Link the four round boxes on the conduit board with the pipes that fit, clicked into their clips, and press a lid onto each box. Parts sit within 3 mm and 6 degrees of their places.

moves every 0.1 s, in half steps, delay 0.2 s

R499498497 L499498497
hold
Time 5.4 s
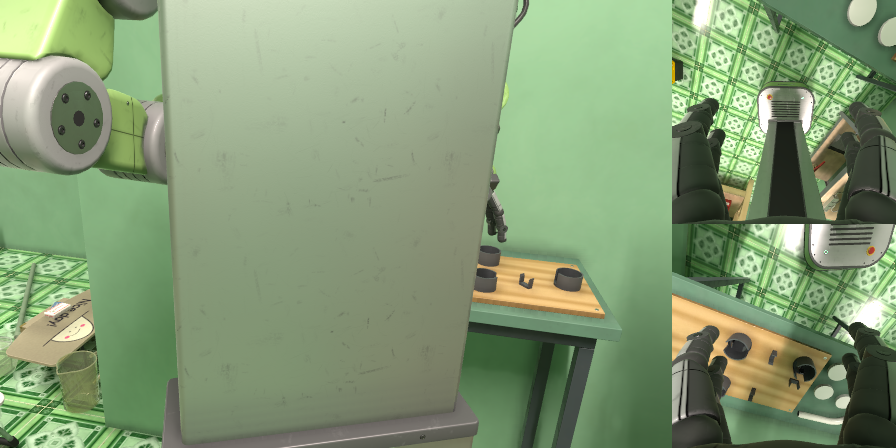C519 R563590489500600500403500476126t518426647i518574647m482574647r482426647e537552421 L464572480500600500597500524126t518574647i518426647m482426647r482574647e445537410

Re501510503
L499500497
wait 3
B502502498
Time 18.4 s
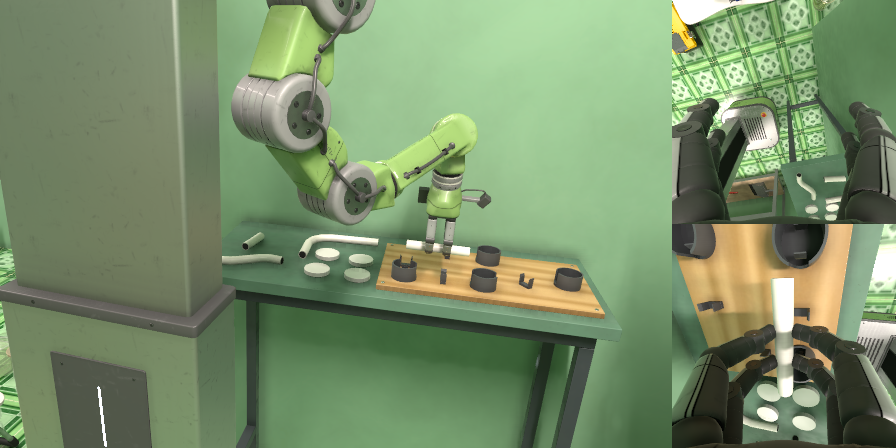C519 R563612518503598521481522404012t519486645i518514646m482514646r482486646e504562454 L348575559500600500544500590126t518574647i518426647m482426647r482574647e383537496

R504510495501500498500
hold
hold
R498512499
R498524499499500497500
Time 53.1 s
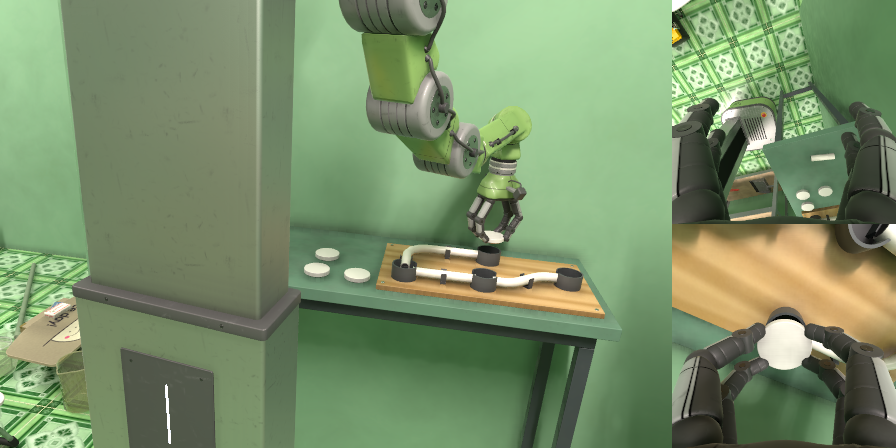C519 R597611549500600500405500469037t521475645i518528645m482526645r482475644e551549487 L380575567500600500550500587126t518574647i518426647m482426647r482574647e411537501

R497524496i503445464m503447465r503551468
R499522497i503445464m503447465r503551468
R501520498i503445464m503447465r503551468
R499520497i503445464m503447465r503551468
R499518497i503445464m503447465r503551468
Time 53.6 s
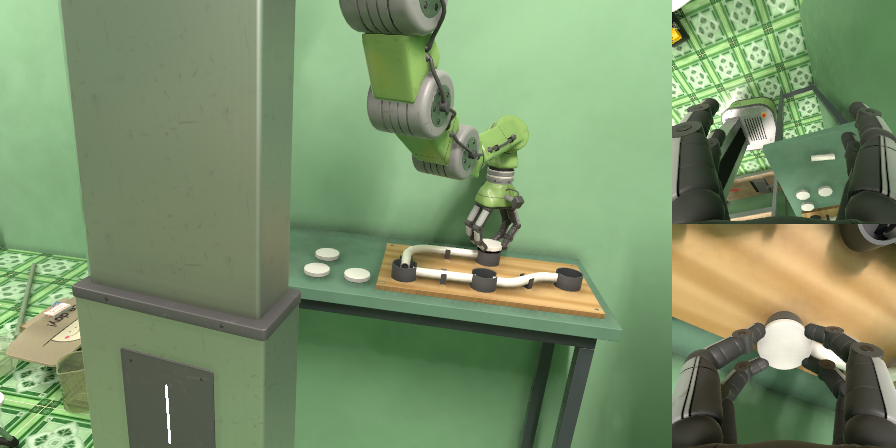C519 R596617549500600499405500469037t521475645i518528645m482526645r482475644e550550487 L380575567500600500550500587126t518574647i518426647m482426647r482574647e411537501

R497518496i503445464m503447465r504551468
R497522496i503445464m504447465r504551468
R499522497i504445464m504447465r504551468
Rt498539478i500445465r500552466
hold
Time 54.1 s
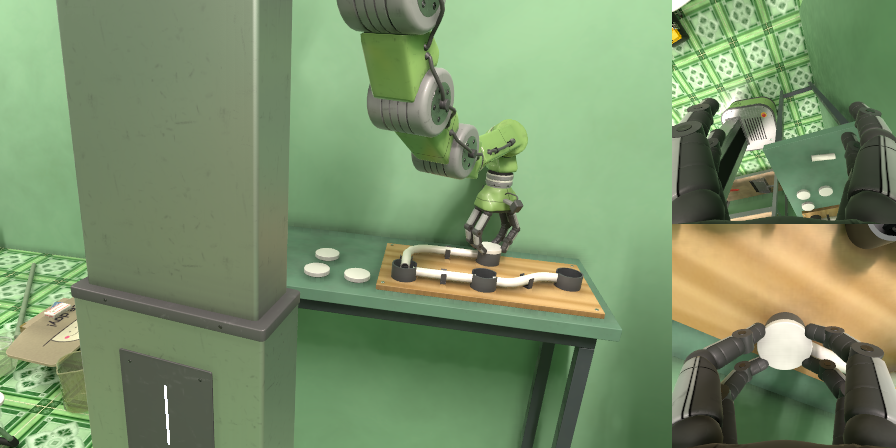C519 R597618549501600500405501470037t521475645i518528645m482526645r482475644e551549488 L379575566500600500550500587126t518574647i518426647m482426647r482574647e411537501

R500514496
R500506496
R500498496
R499492497
R499490497
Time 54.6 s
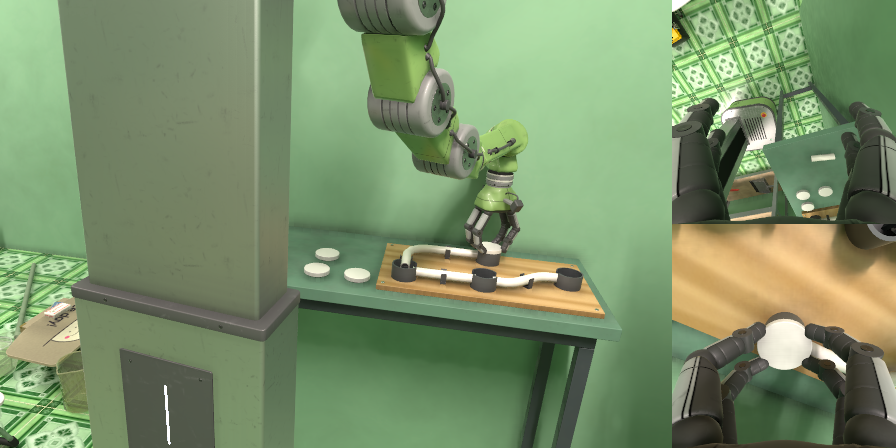C519 R596618549500600499405500469036t521476645i518528645m482526645r482475644e551550487 L380575567500600500550500587126t518574647i518426647m482426647r482574647e411537501

hold
hold
hold
R499494497500500500500t498531486i500455477m500457477r500542478
R499496497t499511496i500483495m500483495r500516495
Rt500499500i500500501m500500501r500500501
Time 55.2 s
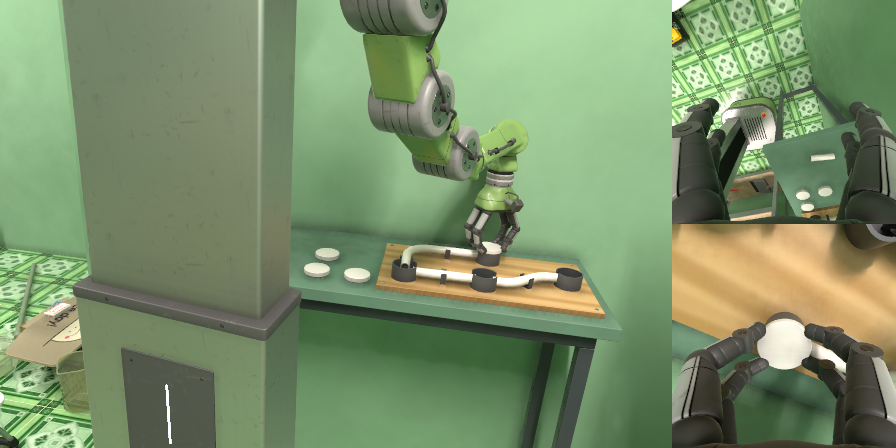C519 R596618549500600499405500469036t521476645i518528645m482526645r482475645e550550487 L380575567500600500550500587126t518574647i518426647m482426647r482574647e411537501

Rt500499500i500501500m500501500r500499500
R499494497t500499500i500501500m500501500r500499500
R497488496t500499499i500501499m500501499r500499499
R488470497t499494500i500504500m500504500r500495500
R475456497t498487501i500511500m500512500r500487501
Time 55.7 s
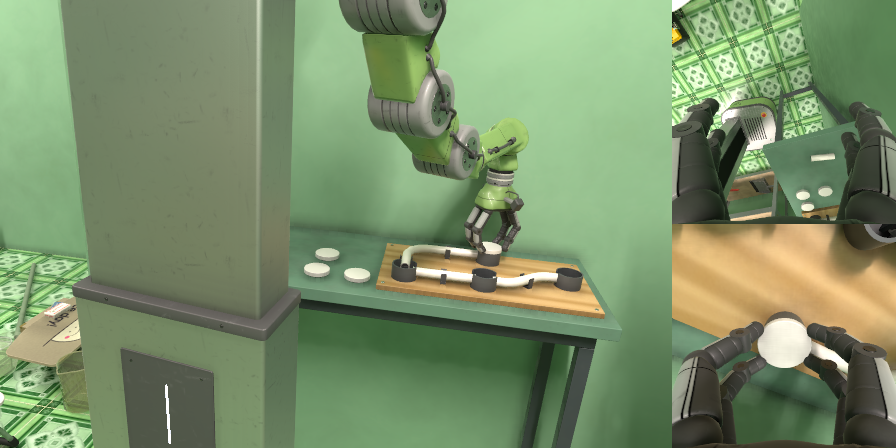C519 R596616549500600499405500469042t522473645i518531646m482529646r482472645e550550487 L380575567500600500550500587126t518574647i518426647m482426647r482574647e411537501

R445460498500502500500t498486501i500512500m500513500r500486501
R418472500500504500500t498490501i500509500m500510500r500489501
R400486500499504502500
R394496500499504502500
R392502499499504502500
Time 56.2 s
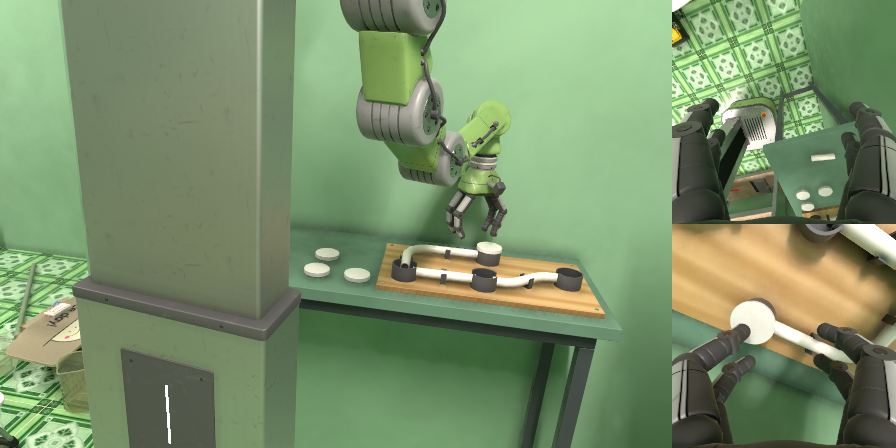C519 R580608549501600500404501471069t519458646i518542646m482542646r482458646e541554483 L380575567500600500550500587126t518574647i518426647m482426647r482574647e411537501

R392502499499504502500
R394500500499504502500
R395500500
R395500500499504502500
R394500500
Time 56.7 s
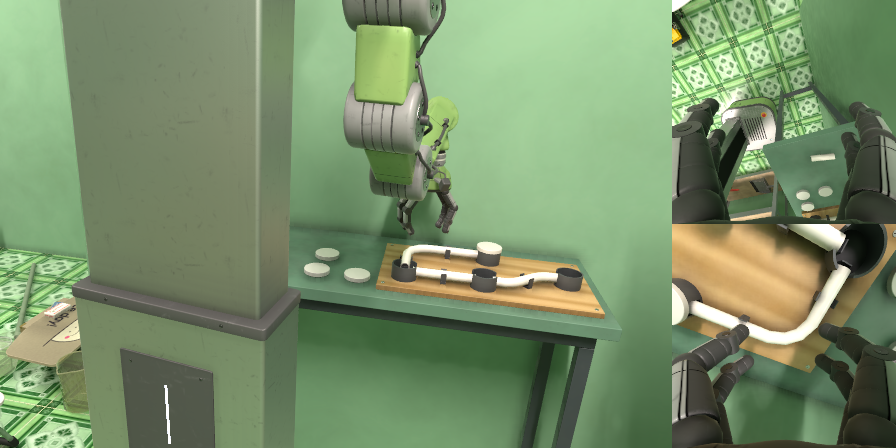C519 R549608550501600500403501475070t519458646i518543646m482542646r482457647e528559477 L380575567500600500550500587126t518574647i518426647m482426647r482574647e411537501

R394500500501504503500
R395500500501504503500
R396500499501504503500
R396502499499504502500
R398506499499504502500
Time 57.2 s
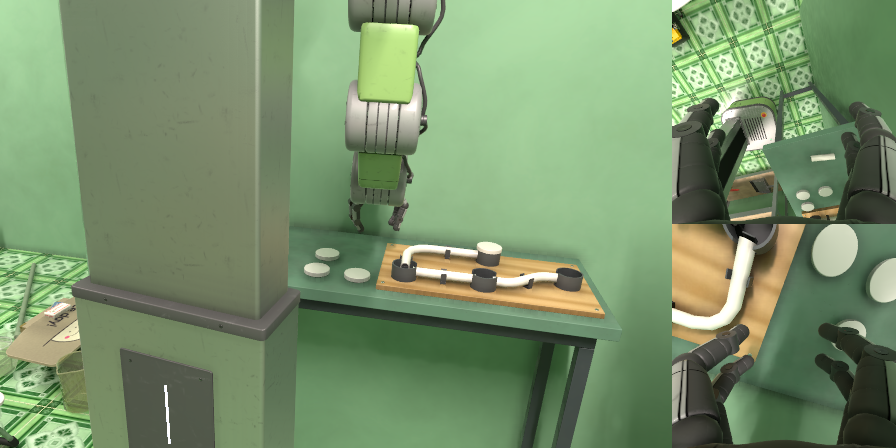C519 R523608550501600500402501479070t519458646i518543646m482542646r482457647e519561474 L380575567500600500550500587126t518574647i518426647m482426647r482574647e411537501

R402514501501504503500
R428534498
R456548499
R481534498
hold
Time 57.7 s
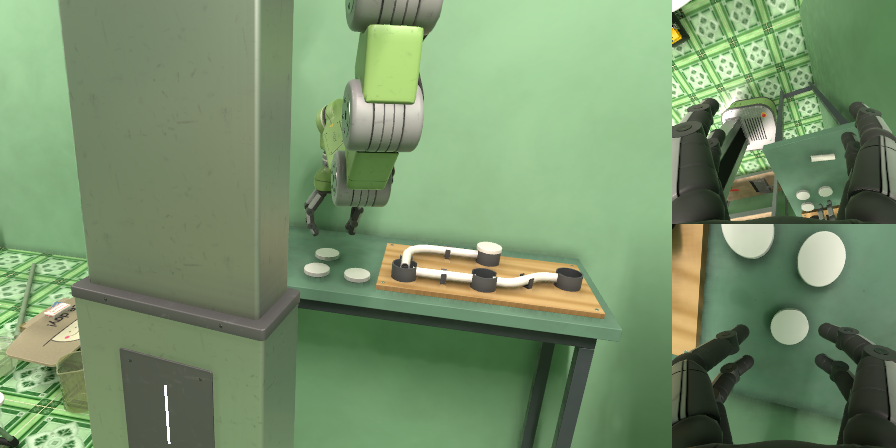C519 R500616550500600499402500481070t519458646i518543646m482542646r482457647e513563475 L380575567500600500550500587126t518574647i518426647m482426647r482574647e411537501

R504500497
hold
hold
hold
R504500497
hold
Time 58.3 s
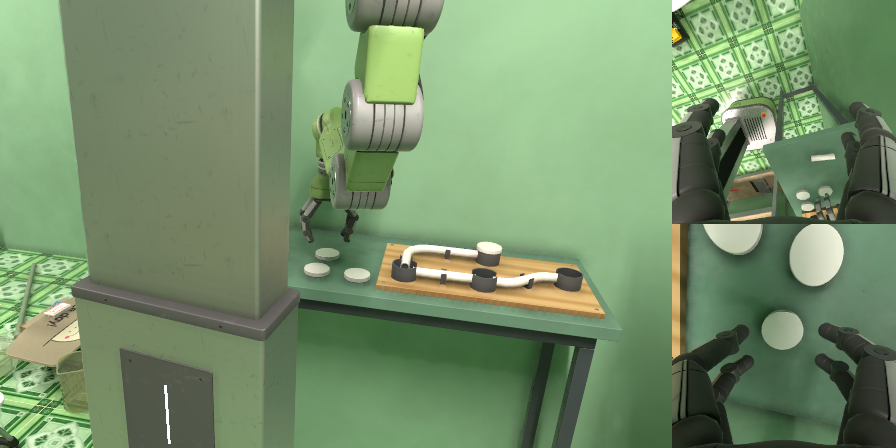C519 R500616550500600500402500481070t519458646i518543646m482542646r482457647e513563475 L380575567500600500550500587126t518574647i518426647m482426647r482574647e411537501

R504498497
hold
hold
hold
R501520498t499505500i500495500m500495500r500505500
R501540498
